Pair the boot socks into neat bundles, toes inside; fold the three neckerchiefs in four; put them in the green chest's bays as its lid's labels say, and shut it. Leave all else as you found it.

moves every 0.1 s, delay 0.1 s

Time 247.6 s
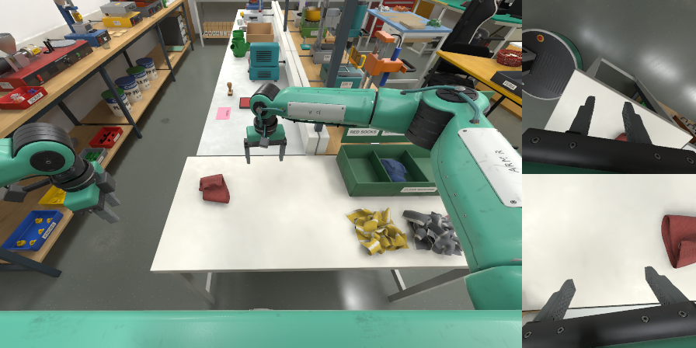C549 R499624371500600500401500487101e583555332 L405615316500600500462500593040e338551251 E500549

R462507495500496500500
R464506496501496500500
R465507495500497501503
R468507496500497501500
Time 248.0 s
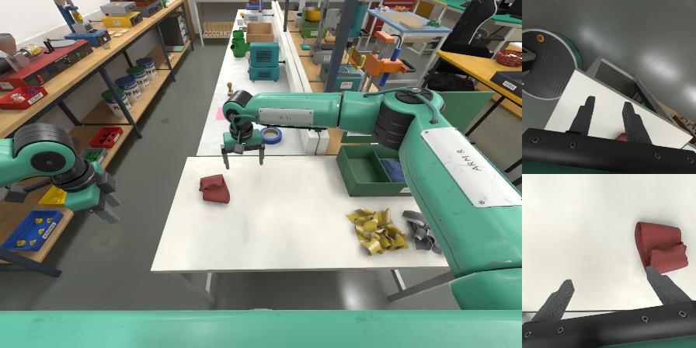C549 R483628370500600500402500482105e567557334 L405615316500600500462500593040e338551251 E500549

R472507497501497500500
R475507498501497500500
R477508498500497500500
R480509498
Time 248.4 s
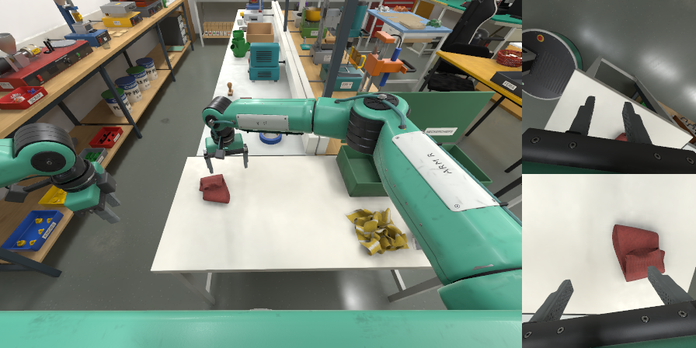C549 R468632369500600500403500477108e552561334 L405615316500600500462500593040e338551251 E500549

R481510498500498501500
R482512499
R483515499501499500500
R484515499501499500500
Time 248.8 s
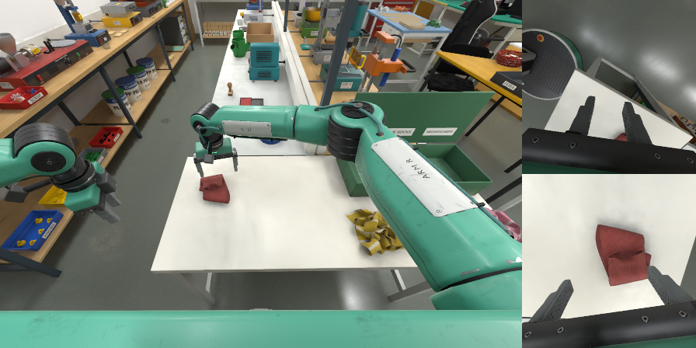C549 R459638369500600500403500475108e543565332 L405615316500600500462500593040e338551251 E500549

R485515498500498500500
R488514499
R490512499
R493509499501499501500
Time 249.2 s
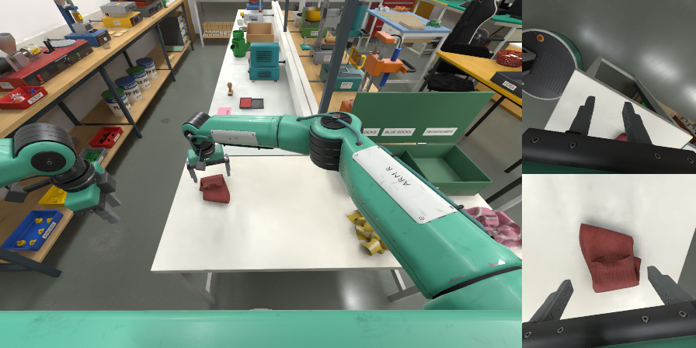C549 R454644368500600499404500473108e537568330 L405615316500600500462500593040e338551251 E500549

R496505499501498501500
hold
hold
hold
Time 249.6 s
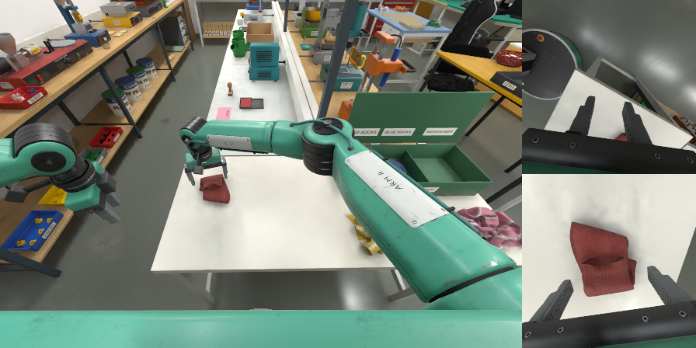C549 R451647368499600500404499471108e534570329 L405615316500600500462500593040e338551251 E500549

hold
hold
R502499499
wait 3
R501500499
R501502499
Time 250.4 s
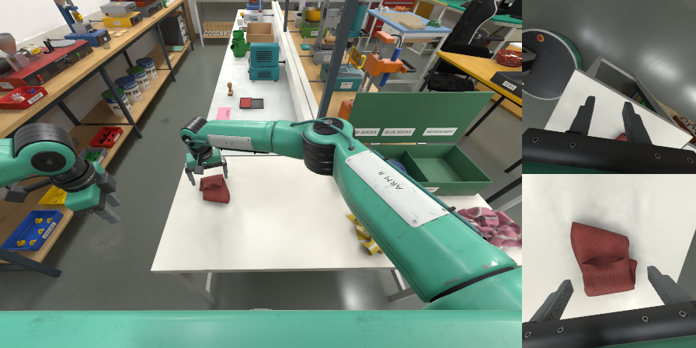C549 R451647369499600500404499471108e534571329 L405615316500600500462500593040e338551251 E500549

R501505499
R501507498
R501509498
R501511499
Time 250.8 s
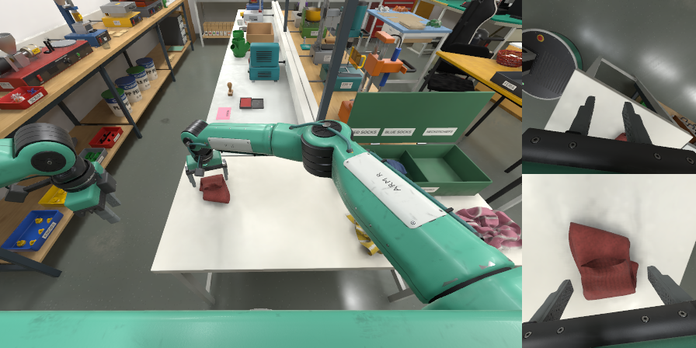C549 R451650368499600500404500471108e534572329 L405615316500600500462500593040e338551251 E500549

R501512499
R501512499500500499500
R501513498
R501512498
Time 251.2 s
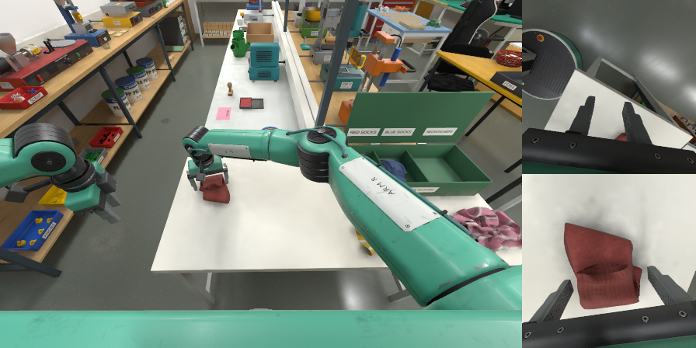C549 R451655368500600500404500471108e532575328 L405615316500600500462500593040e338551251 E500549

R501510499
R501508499
R501505498500501500500
R501503499
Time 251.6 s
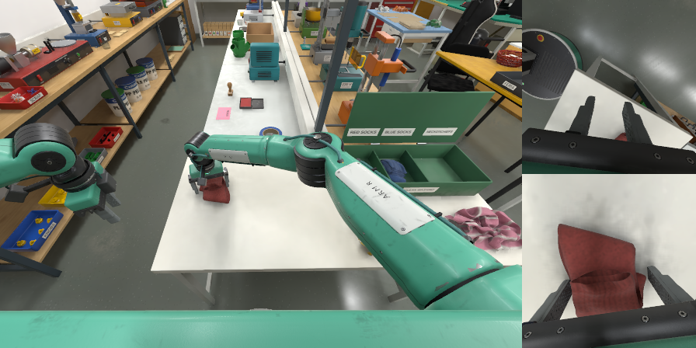C549 R451660368500600500404500471108e531578327 L405615316500600500462500593040e338551251 E500549

hold
hold
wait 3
R501499499500500501497
hold
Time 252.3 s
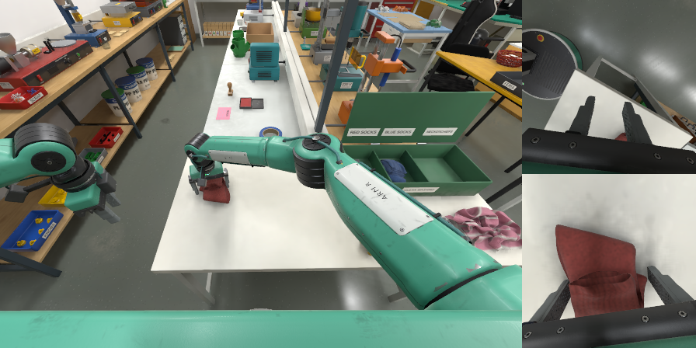C549 R451661368501600500404500472108e531579327 L405615316500600500462500593040e338551251 E500549

R502499498500500500500
R501499498500500500497
R501499499
R501499499500500500497
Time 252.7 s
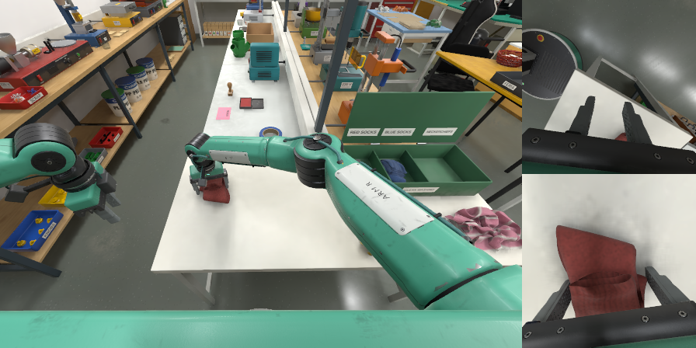C549 R451661368500600500404500472102e531579327 L405615316500600500462500593040e338551251 E500549

hold
R501499499500500500497
hold
hold
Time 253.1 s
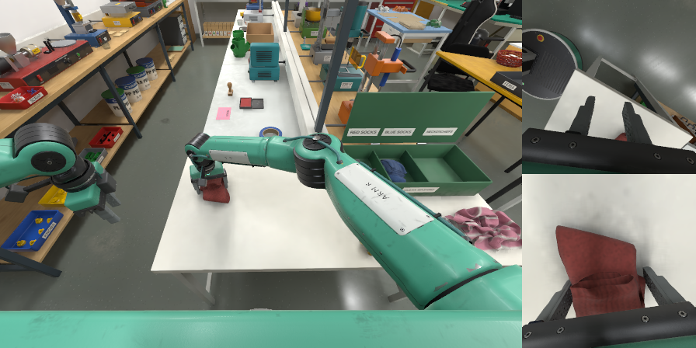C549 R451661368500600500404500472096e531579327 L405615316500600500462500593040e338551251 E500549

R501499499500500500497
hold
R501499498501500500497
hold
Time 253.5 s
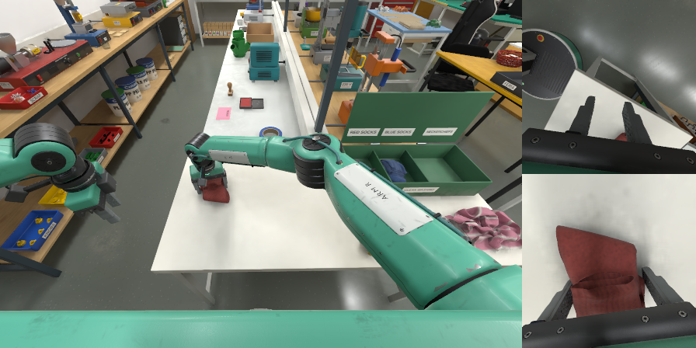C549 R451661368501600499404500472093e530579327 L405615316500600500462500593040e338551251 E500549

R501498499
hold
R501499499500500501497
R501499499500500501508
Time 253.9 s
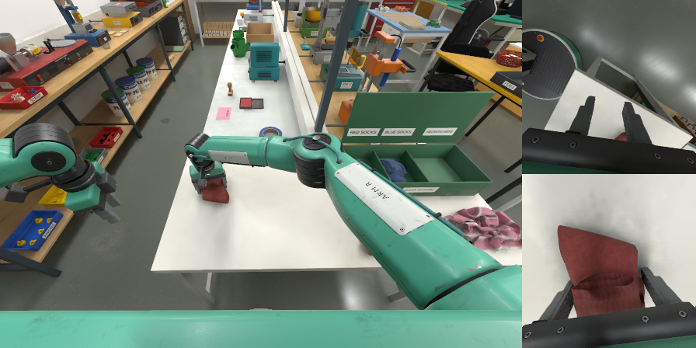C549 R451661368501600500404501472087e531578327 L405615316500600500462500593040e338551251 E500549

R501499499500500500497
hold
hold
hold
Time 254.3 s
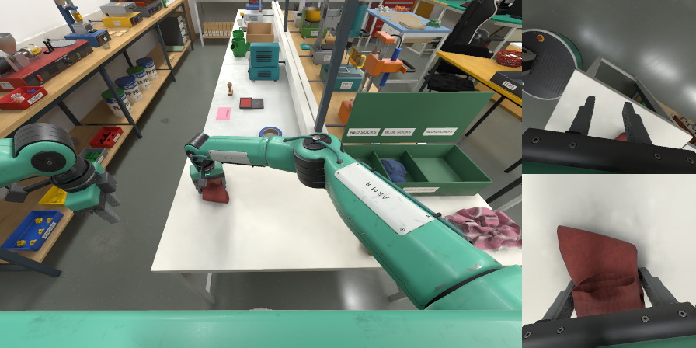C549 R451661368500600500404500472084e531579327 L405615316500600500462500593040e338551251 E500549

R502499499500500500497
R502499499500500500508
R501499499500500500497
hold
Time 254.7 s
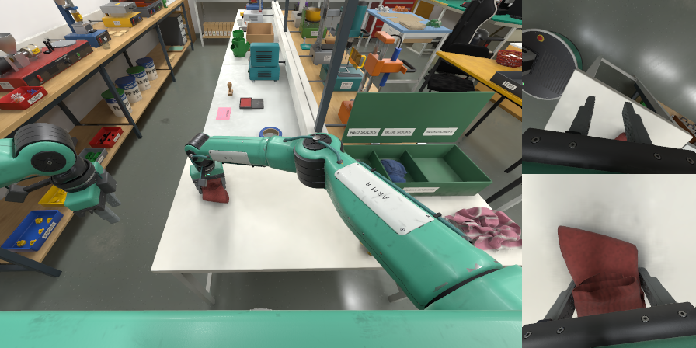C549 R451661368501600500404501472082e531579327 L405615316500600500462500593040e338551251 E500549

hold
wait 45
R501499499500500501497
R501499499500500501496
R501499499500500500497
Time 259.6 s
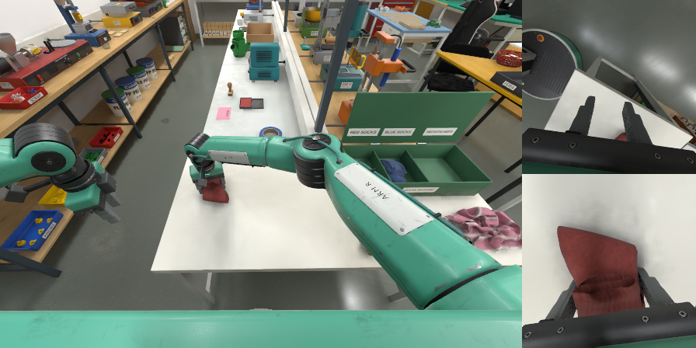C549 R451661368500600500404500472076e531579327 L405615316500600500462500593040e338551251 E500549

hold
R501499498500500500497
hold
hold
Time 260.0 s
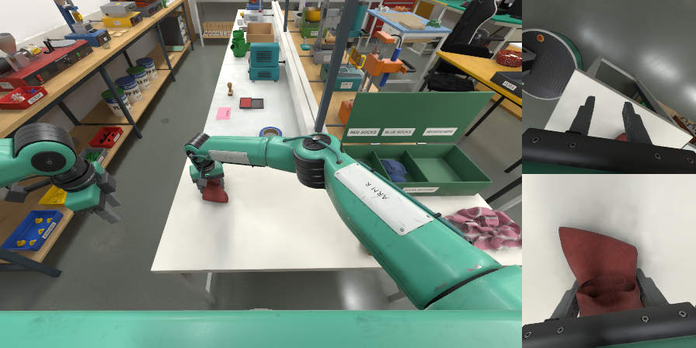C549 R451661368500600500404500472070e531579327 L405615316500600500462500593040e338551251 E500549

hold
R501499499500500500497
R501499499500500500496
hold
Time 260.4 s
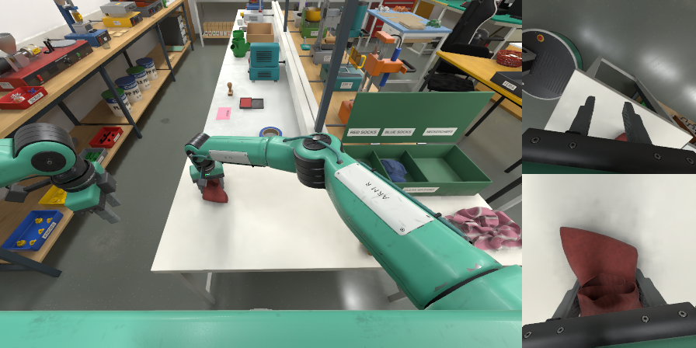C549 R451661368500600500404500472066e531579327 L405615316500600500462500593040e338551251 E500549

R501499499500500500497
hold
hold
R501499499500500501497
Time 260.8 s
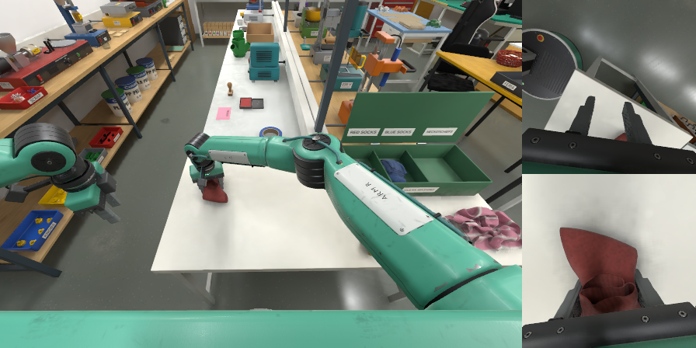C549 R451661368501600500404500472063e531579327 L405615316500600500462500593040e338551251 E500549

hold
R502499499500500500497
hold
hold
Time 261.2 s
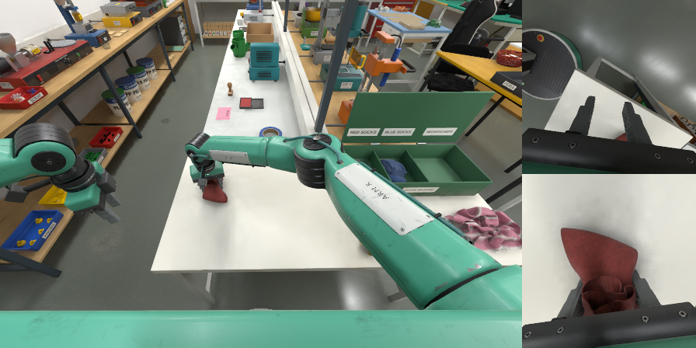C549 R451661368500600499404500472057e531579327 L405615316500600500462500593040e338551251 E500549

R501499499501500500497
hold
R501499499500500500497
hold
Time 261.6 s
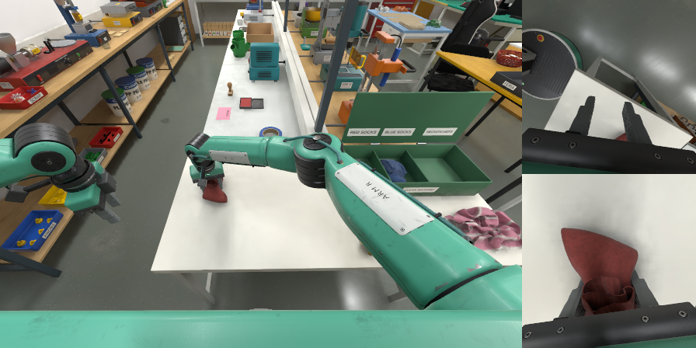C549 R451661368501600500404501472052e531579327 L405615316500600500462500593040e338551251 E500549

hold
R501499498500500500497
hold
R501499499500500501497
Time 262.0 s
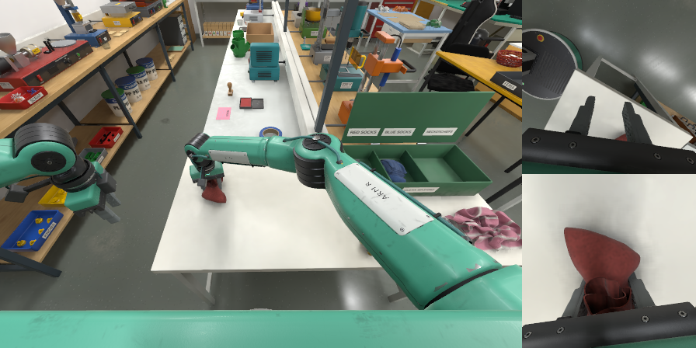C549 R451661368501600500404501472049e531579327 L405615316500600500462500593040e338551251 E500549

hold
R501499499500500500500
R501499499500500500497
hold
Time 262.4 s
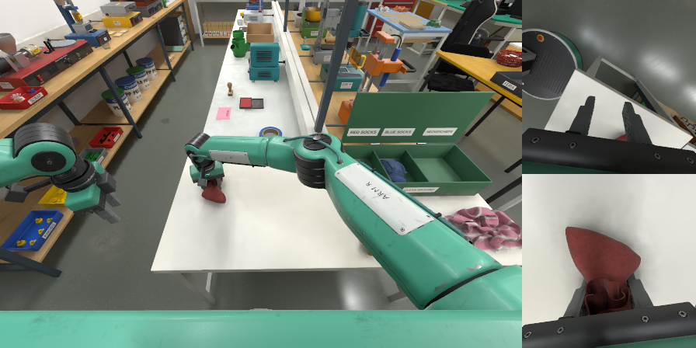C549 R451661368500600500404500472043e531579327 L405615316500600500462500593040e338551251 E500549

R501499499500500500497
hold
R501499499500500500497
hold
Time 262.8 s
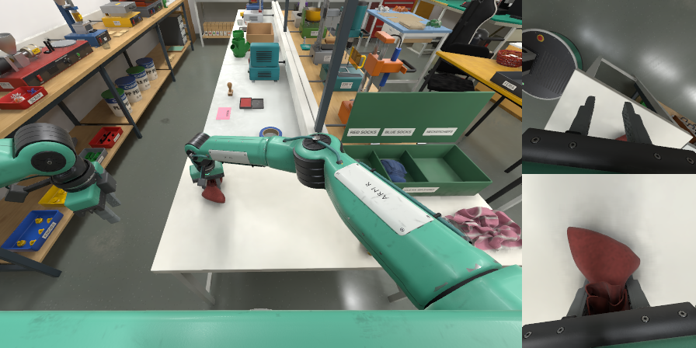C549 R451661368500600499404500472038e531579327 L405615316500600500462500593040e338551251 E500549

R501499499501500500497
hold
R501499499500500500497
hold
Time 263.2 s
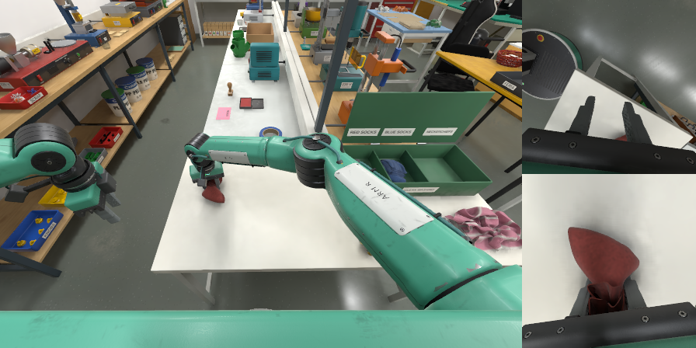C549 R451661368501600500404501472033e531579327 L405615316500600500462500593040e338551251 E500549

R501499498
hold
hold
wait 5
R501497499
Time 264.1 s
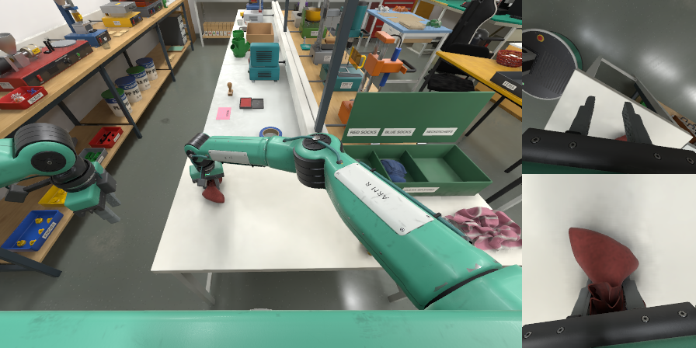C549 R451661368501600500404500472033e531579327 L405615316500600500462500593040e338551251 E500549

R501494499
R501490499
R502486499
R501484499
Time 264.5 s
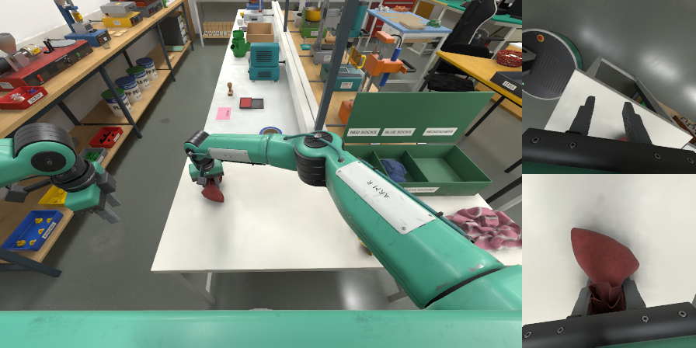C549 R451657368501600500404500472033e532576328 L405615316500600500462500593040e338551251 E500549

R501484499
R501484499
R501485499
R501489498
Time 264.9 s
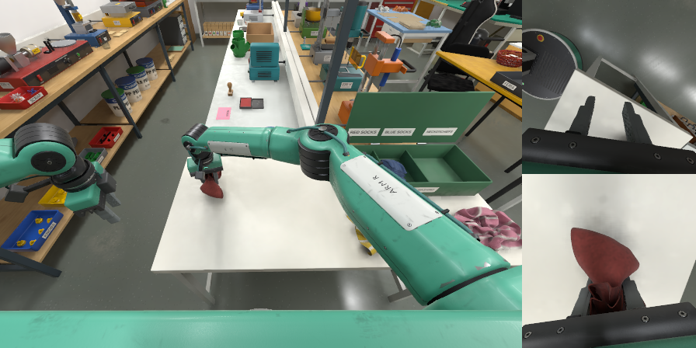C549 R451651368501600500404500472033e533573329 L405615316500600500462500593040e338551251 E500549

R501493498
R501496499
hold
hold
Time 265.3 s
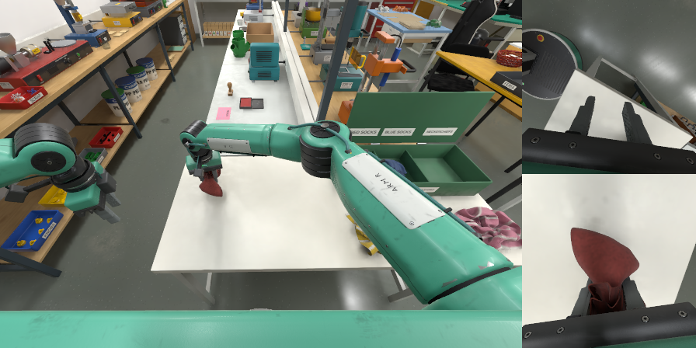C549 R451649368501600500404500472033e533572329 L405615316500600500462500593040e338551251 E500549

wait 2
R502498499 Le501506502
R503495499
R505492500500501500500
R508487500
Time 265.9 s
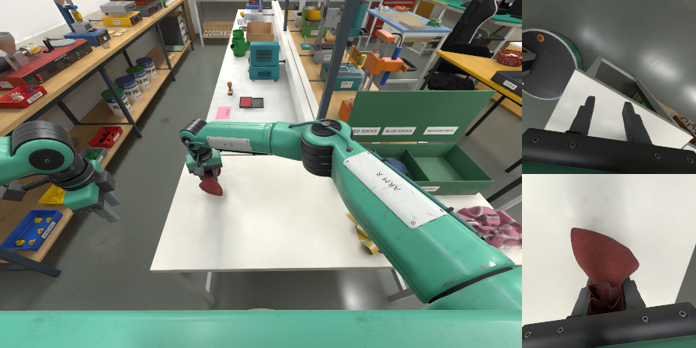C549 R452647368501600500404500472033e534570329 L405614316501600500462500593040e338551251 E500549

R512484500500501501500
R515480501
R518478501500501500500
R519477501500502500500
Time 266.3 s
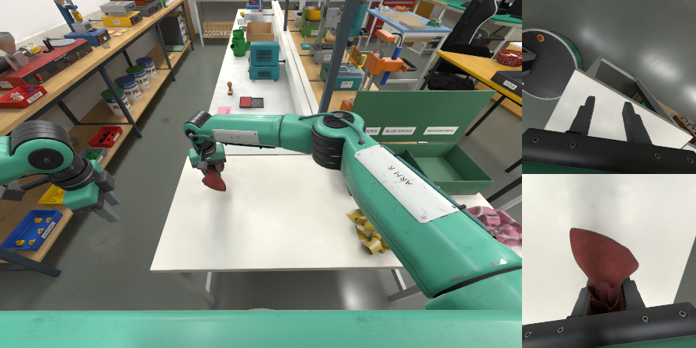C549 R456641369500600500404500473033e540567331 L405614316501600500462500593040e338551251 E500549

R520476501
R522477501500501500500
R523479502500501500500
R523484502500501500500
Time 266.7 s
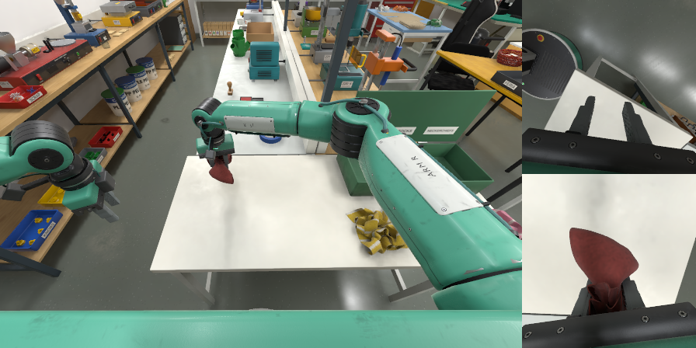C549 R465630370500600500403500476033e552560334 L405614316501600500462500593040e338551251 E500549

R523487502500501500500
R523491502500502500500
R524494502500502500500
R525495503500502500500
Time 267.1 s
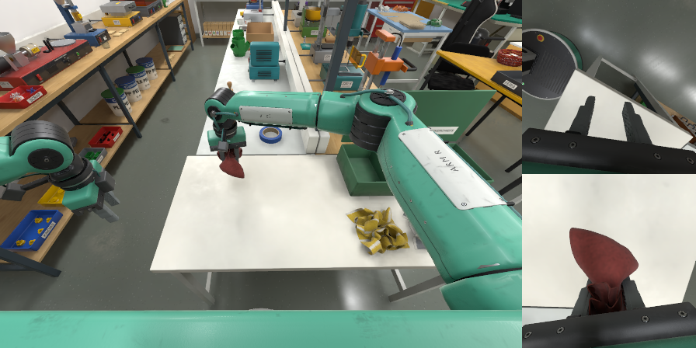C549 R475626371500600500402500478033e561557334 L405614316501600500462500593040e338551251 E500549

R527495503500502500500
R529495503500503500500
R531495504500503500500
R533495504500502500500
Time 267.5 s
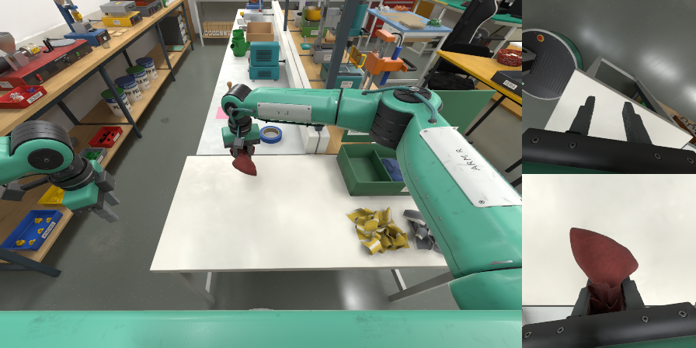C549 R485624373500600500402500481033e569556334 L405614316501600500462500593040e338551251 E500549

R534495504500502500500
R534496504500502500500
R536496505500502500500
R537496505500503500500
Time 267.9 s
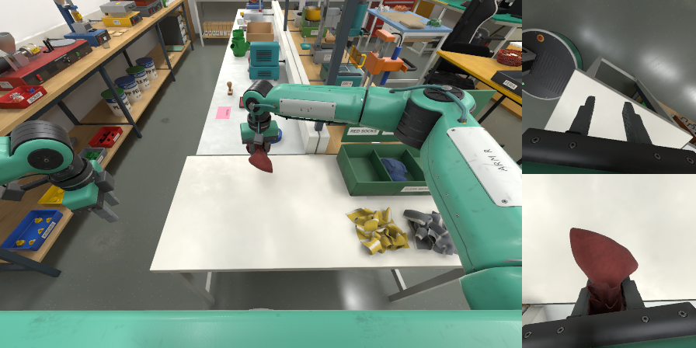C549 R501623375499600500401500484033e585555331 L405614316501600500462500593040e338551251 E500549

R538496505
R539496505500502500500
R539496505500503500500
R539496505
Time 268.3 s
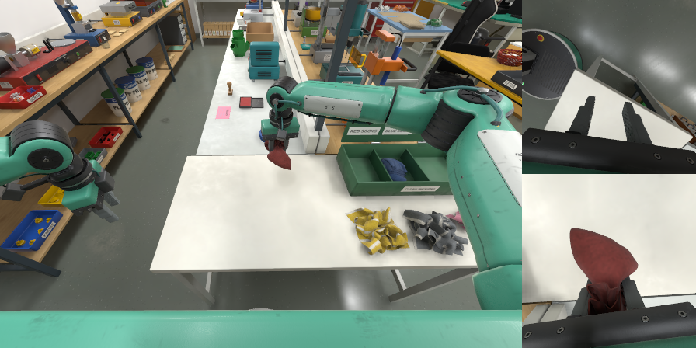C549 R517621378499600500401499488033e597554327 L405614316500600500462500593040e338551251 E500549

R539497505500502499500
R538497504500503499500e521495490
R539497504500503500500
R539496505
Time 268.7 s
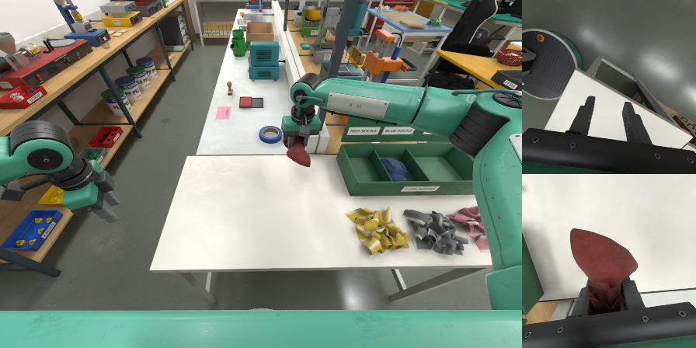C549 R533620381500600501400500492033e608552322 L404614316500600500462500593040e338551250 E500549

R539497505500502500500
R539498504500503500500
R538498504500503500500
R536498504500502500500
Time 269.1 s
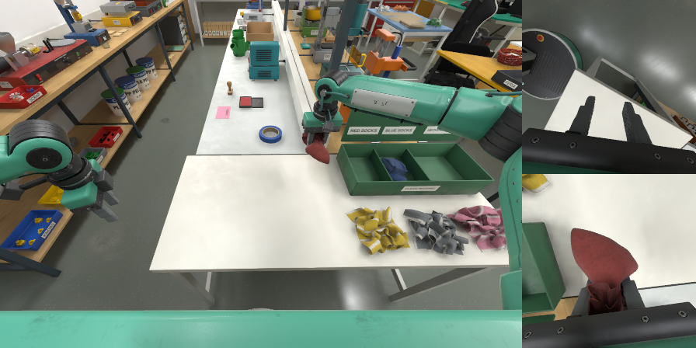C549 R550619383500600500400500495033e617553317 L404613316500600500462500593040e338551250 E500549

R534498503500502500500
R534498503500502500500
R533498503500502500500
R531499502500503500500
